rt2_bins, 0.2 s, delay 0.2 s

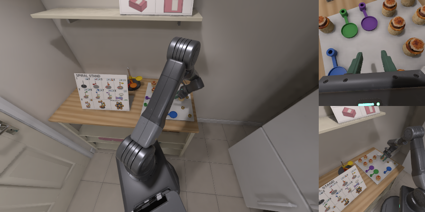R 434 -406 944, 48 47 -74, 70 -71 0, 43. Base. Head -24 50. Camera -99 -34 1578, 59 -26 -77, -41 -91 0

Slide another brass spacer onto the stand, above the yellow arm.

0 106 114 112 128 128 128 155 128 128 128 128 128
